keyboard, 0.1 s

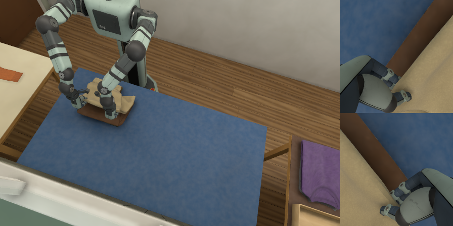R -424 1079 559, 19 78 59, -19 62 -76, 3, tips 14 22 104, 17 37 104, 4 38 105, -11 39 103. L -249 1079 504, 19 78 59, 29 -62 73, 3, tips 13 -24 104, 18 -39 104, 4 -40 105, -11 -39 103. Base. Camera 1175, 7 91 42, 100 -7 0

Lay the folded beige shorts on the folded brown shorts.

R> a1 f5 s5 x3 L> a2 f4 s6 x3
